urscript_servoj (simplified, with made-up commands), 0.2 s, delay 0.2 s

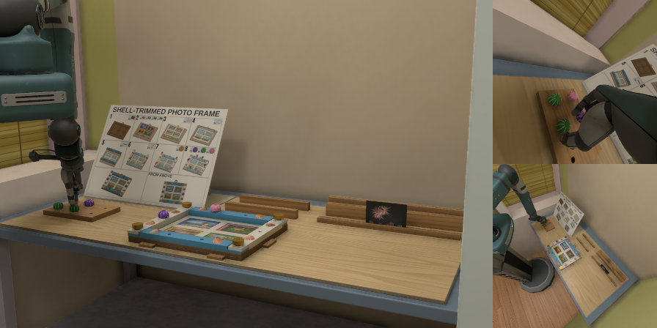R joints -57 68 113 -38 -2, 304 406 858, 2 -1 -100, 51 86 0, 24, tips 15 20 124, 15 74 125, 7 44 74. Torso joints 845. Base. Camera -268 -1136 1259, 60 78 -19, 79 -61 -1
servoj([-1.0002, 1.1858, 1.9687, -0.6566, -0.0376])
rq_move(192)
set_thumb([0.015, 0.020, 0.124])
set_index([0.015, 0.074, 0.125])
set_middle([0.007, 0.044, 0.074])
set_torso([0.845])
set_base([0.000, 0.000, 0.0000])

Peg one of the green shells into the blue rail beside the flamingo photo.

servoj([-1.0030, 1.2414, 1.9297, -0.6740, -0.0353])
set_base([0.000, 0.000, -0.0001])
